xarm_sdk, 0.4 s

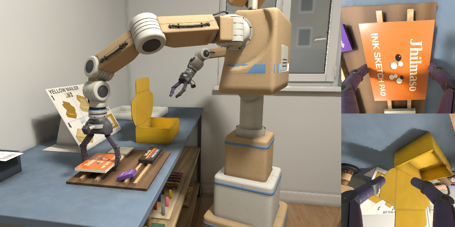R 470 -139 190, 31 59 -75, -89 46 0, 44, tips 0 -30 146, 0 30 147. L 367 563 45, 0 0 -100, 95 31 0, 99, tips 0 58 147, 0 -57 147. Base. Camera -266 1194 362, 49 -85 -18, -87 -50 -1
right.set_servo_cartesian([469.8, -139.4, 190.2, -179.9, 41.8, -117.2])
right.set_gripper_position(294)
right.move_thumb(0.0, -30.5, 145.8)
right.move_index(0.0, 29.7, 146.6)
left.set_servo_cartesian([366.6, 563.3, 45.0, -179.8, 0.0, 107.8])
left.set_gripper_position(665)
left.move_thumb(0.0, 58.4, 147.0)
left.move_index(0.0, -56.8, 147.5)
base.move(0.0, 0.0, 0.0)

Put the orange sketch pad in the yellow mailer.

right.set_servo_cartesian([469.4, -139.6, 190.5, -179.9, 41.8, -117.2])
right.set_gripper_position(296)
right.move_thumb(0.0, -30.7, 145.9)
right.move_index(0.0, 30.2, 146.1)
left.set_servo_cartesian([362.2, 504.0, 104.1, -179.7, 0.0, 107.8])
left.set_gripper_position(565)
left.move_thumb(0.0, 36.7, 147.2)
left.move_index(0.0, -24.4, 145.7)
